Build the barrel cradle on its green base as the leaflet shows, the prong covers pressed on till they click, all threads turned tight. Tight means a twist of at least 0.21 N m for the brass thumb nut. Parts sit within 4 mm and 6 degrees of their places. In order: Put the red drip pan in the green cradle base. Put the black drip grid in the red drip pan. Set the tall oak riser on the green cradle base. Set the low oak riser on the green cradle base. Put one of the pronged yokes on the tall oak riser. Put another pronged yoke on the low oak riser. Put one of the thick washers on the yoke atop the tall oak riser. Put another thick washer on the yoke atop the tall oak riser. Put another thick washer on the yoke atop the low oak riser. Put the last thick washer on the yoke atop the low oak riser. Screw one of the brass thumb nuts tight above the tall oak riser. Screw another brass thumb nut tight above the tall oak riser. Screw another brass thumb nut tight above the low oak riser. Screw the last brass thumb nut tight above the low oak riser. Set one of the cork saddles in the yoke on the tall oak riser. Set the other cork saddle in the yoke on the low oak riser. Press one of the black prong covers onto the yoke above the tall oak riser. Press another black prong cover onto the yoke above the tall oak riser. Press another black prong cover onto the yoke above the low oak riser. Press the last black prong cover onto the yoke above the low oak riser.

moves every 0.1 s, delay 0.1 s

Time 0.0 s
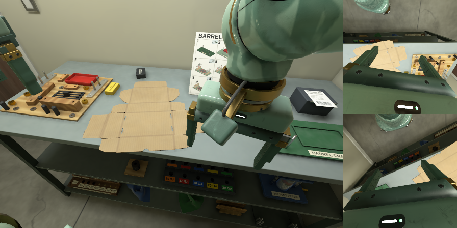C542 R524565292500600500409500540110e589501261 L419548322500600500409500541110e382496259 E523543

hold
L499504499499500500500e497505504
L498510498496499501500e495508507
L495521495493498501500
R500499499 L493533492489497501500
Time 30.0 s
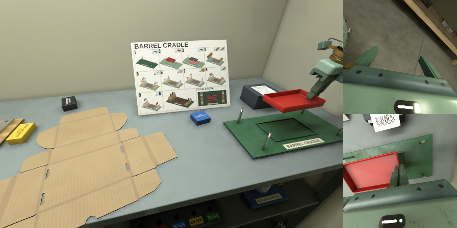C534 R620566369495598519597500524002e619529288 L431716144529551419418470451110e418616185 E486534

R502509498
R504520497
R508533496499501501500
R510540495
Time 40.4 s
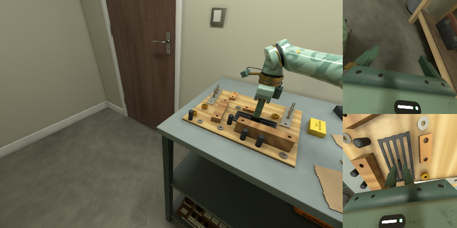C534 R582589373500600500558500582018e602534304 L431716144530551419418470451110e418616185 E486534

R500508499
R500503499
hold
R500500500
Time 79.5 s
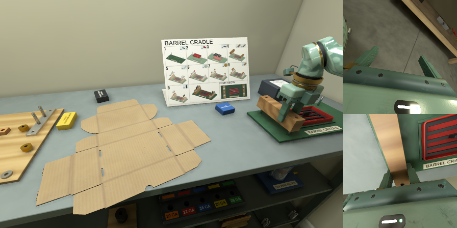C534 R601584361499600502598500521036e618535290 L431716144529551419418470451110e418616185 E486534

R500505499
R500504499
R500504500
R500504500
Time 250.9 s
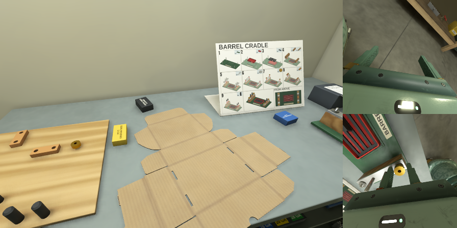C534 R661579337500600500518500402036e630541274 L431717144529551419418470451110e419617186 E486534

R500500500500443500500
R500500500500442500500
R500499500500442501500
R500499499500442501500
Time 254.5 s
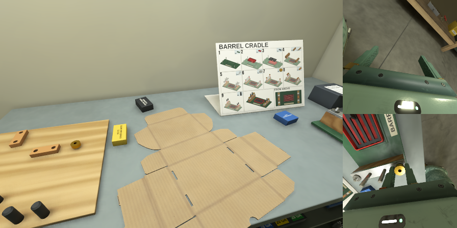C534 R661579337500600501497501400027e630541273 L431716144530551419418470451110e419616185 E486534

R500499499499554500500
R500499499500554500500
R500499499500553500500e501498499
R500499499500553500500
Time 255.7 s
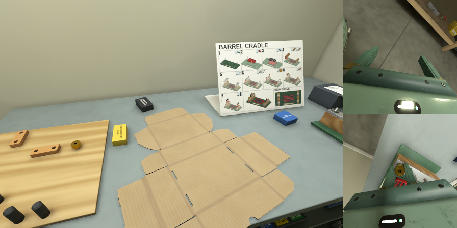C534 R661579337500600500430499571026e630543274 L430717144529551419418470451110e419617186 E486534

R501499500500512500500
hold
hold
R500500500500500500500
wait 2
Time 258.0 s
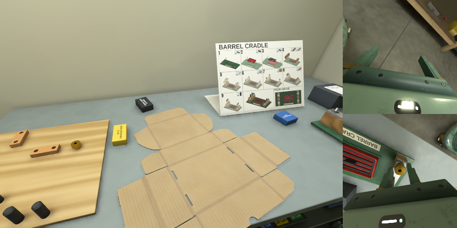C534 R661579337500600500456500410037e630542274 L430717144529551419418470451110e419617186 E486534

R500499500500443500500
R500499500500443500500
R500500500500443500500
R500500500500443500500
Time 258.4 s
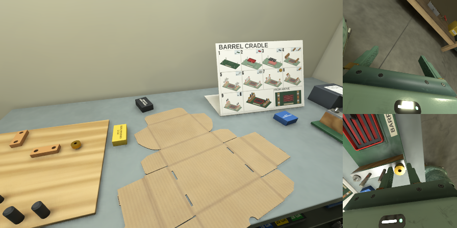C534 R661579337500600501537501407037e630542273 L431717144529551419418470451110e419617186 E486534

R500499500500443500500
R499499500500443500500
R500499499500443500500
R500500499500443500500
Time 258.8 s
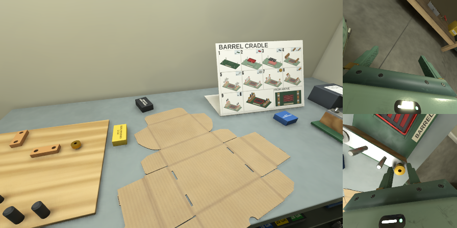C534 R661579337500600501594500465037e630542273 L431717144529551419418470451110e419617186 E486534

R500500500500442500500
R500499500500442500500
R500499500499443500500
R500499499499444500500
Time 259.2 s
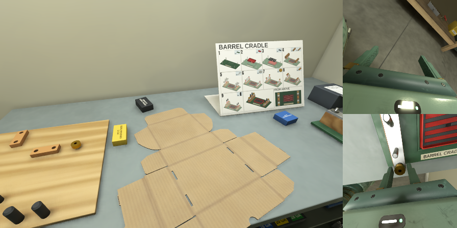C534 R661579337500600501589499546037e630541273 L431717144529551419418470451110e419617186 E486534

R500499500500443501500
R500500499500443501500
R500500500500443500500
R500500500500447500500
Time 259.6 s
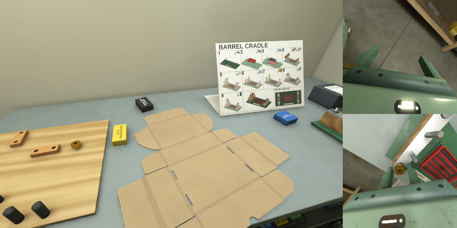C534 R661579337500600501526500597037e630541273 L431717144529551419418470451110e419617186 E486534

R500499500500466500500
R500499499500486500500
hold
hold
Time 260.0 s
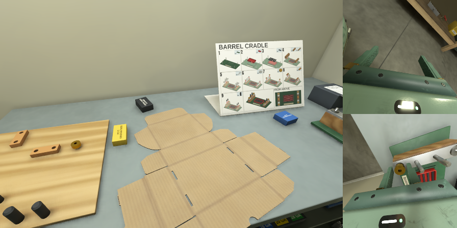C534 R661579337500600501484499599037e630541273 L431717144529551419418470451110e419617186 E486534

R500500500500522500485
R500500500500544500500
R500500499500554500500
R500500499500554500500
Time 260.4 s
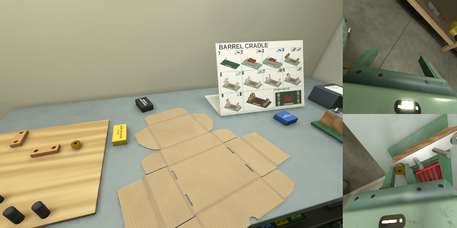C534 R661579337500600501525499597026e630541273 L431717144529551419418470451110e419617186 E486534

R500500499500553500494
R500500499500553500500
R500500499500554500500
R500500499500554500500
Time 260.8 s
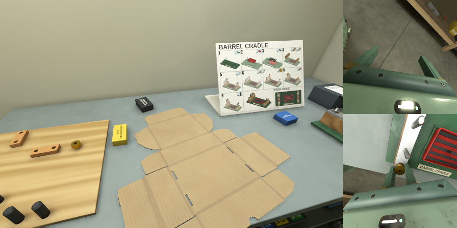C534 R661579337500600501586500551026e630542273 L431717144529551419418470451110e419617186 E486534

R500500499500553500500
R500500499500553500500
R499500499500554500500
R499500499500554500500
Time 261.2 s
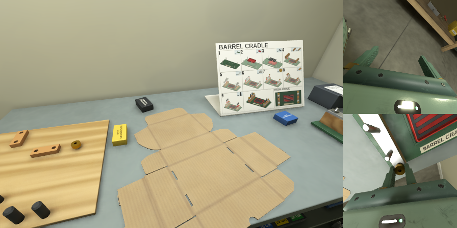C534 R661579337500600501597501476026e630542273 L431717144529551419418470451110e419617186 E486534

R499500499500554500500
R499500499500554500500
R499501499500553500500
R499501499500553500500
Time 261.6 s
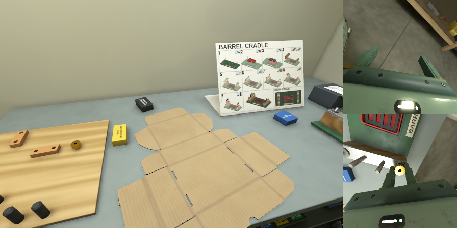C534 R661579337500600501551501414026e630543274 L430717144529551419418470451110e419617186 E486534

R499501499500553500500
R499501499500554500500
R499501499500554500500
R499501499500554501500
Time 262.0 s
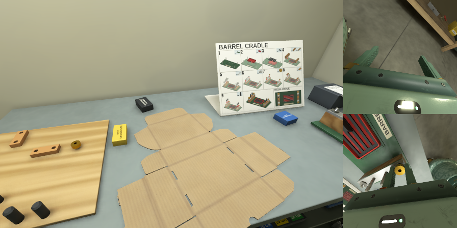C534 R661579337500600501476501403026e630543274 L430717144529551419418470451110e419617186 E486534

R499501499500553501500
R499501499500553500500
R499501499500554500500
R499501499500554501500
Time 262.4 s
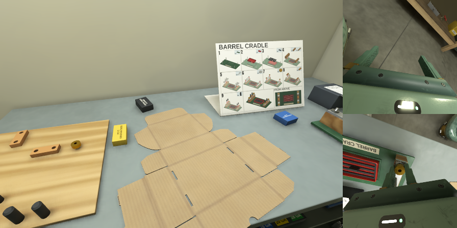C534 R661579337500600501415501448026e630544274 L431717144529551419418470451110e419617186 E486534

R499501499500554501500
R499501499500554500500
R499501499500554500500e502498499
R499501499500553501500
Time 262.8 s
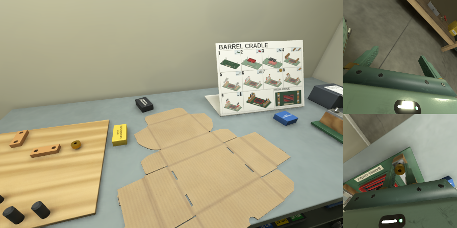C534 R661579337500600501403500523026e630544274 L430717144529551419418470451110e419617186 E486534

R499501499500554501500
R499501499500550500500
R499501499500532500500
hold
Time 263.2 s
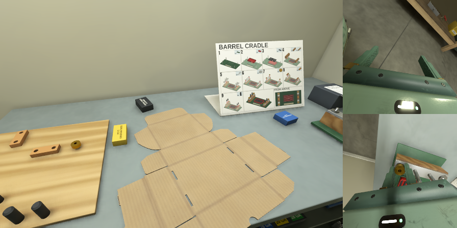C534 R661579337500600501443500582026e630544274 L430717144529551419418470451110e419617186 E486534

hold
R499501499500500501500
hold
hold
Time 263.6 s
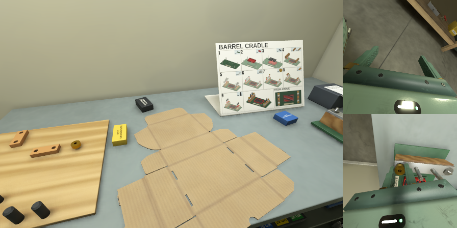C534 R661579337500600501447499585026e630544274 L431717144529551419418470451110e419617186 E486534

R500499500500500500500
hold
hold
hold
R499500499500476500511
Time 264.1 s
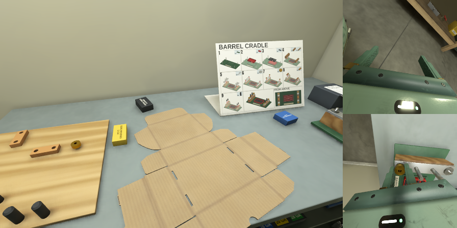C534 R661579337500600501447499585026e630544274 L431717144529551419418470451110e419617186 E486534

R499501499500452500500
R499501499500442501500
R500500500500443501500
R500500500500443500500
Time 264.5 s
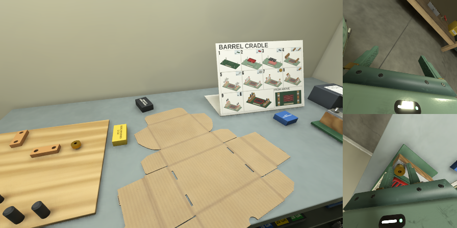C534 R661580337499600501404499526037e630544274 L430717144529551419418470451110e419617186 E486534

R499499500500443499500
R500499499500443499500
R500499500500442500500
R500500500499443500500
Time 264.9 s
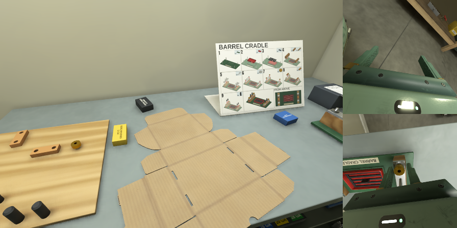C534 R661580337500600501416500446037e630544274 L431717144529551419418470451110e419617186 E486534

R500500500500443500500
R500500499500443500500
R500499499500443500500
R500499500500443500500
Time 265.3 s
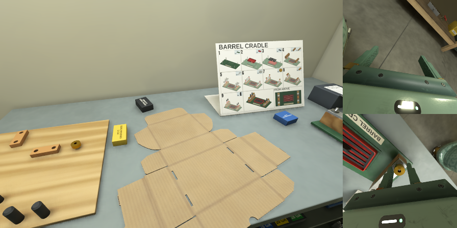C534 R660580337500600501484501401037e630543273 L430717144529551419418470451110e419617186 E486534

R500500500500443500500
R500500500500443500500
R500499500500443500500
R500499500500443500500
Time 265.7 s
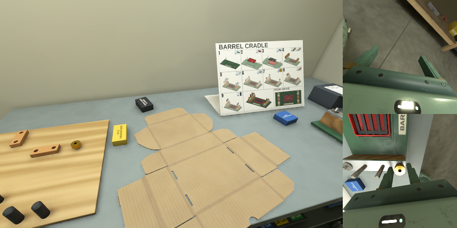C534 R660580337500600501562501422037e630543274 L431717144529551419418470451110e419617186 E486534

R500499500500442500500
R500500499500442500500
R500500499500443500500
R500499499500443500500
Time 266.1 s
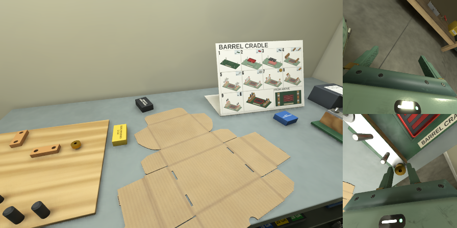C534 R660580337500600501600500494037e630543273 L431717144529551419418470451110e419617186 E486534

R500499500500443501500
R500500500500443501500
R500500500500443500500
R500499499500443500500
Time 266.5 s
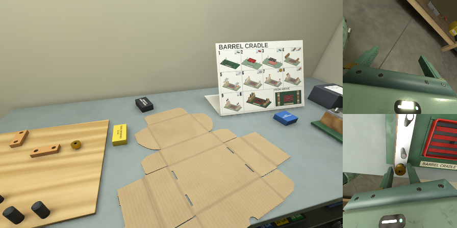C534 R660580337500600501571500570037e630542273 L430717144529551419418470451110e419617186 E486534

R500499499500443500500
R500500500500442500500
R500500500500446500500
R500499500500466500500
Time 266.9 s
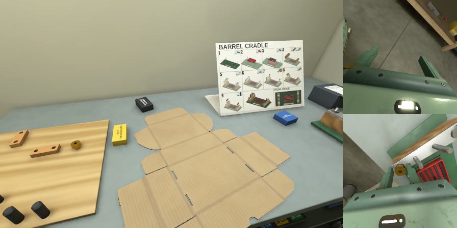C534 R660580337500600501498499600037e630542273 L431717144529551419418470451110e419617186 E486534

R500499499500487500500
hold
hold
R500500500500524500485
